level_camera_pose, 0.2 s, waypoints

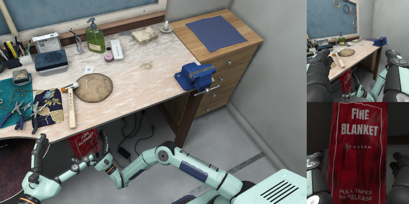R -273 1219 598, -71 -41 57, 63 0 78, 152, tips 0 -105 167, 15 105 167, -15 105 167. L -239 760 352, 32 7 95, 95 -4 -32, 152, tips 0 92 177, 15 -91 178, -15 -91 178. Camera 1856, 6 80 60, 100 -8 0
R432805400429459557563500578152t500500500i500500500m500500500 L440690338532507595595496468152t500500500i500500500m500500500

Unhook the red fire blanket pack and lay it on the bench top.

R428805402429460557563500578152t500507504i500495503m500495503 L440690338532507594595496468152
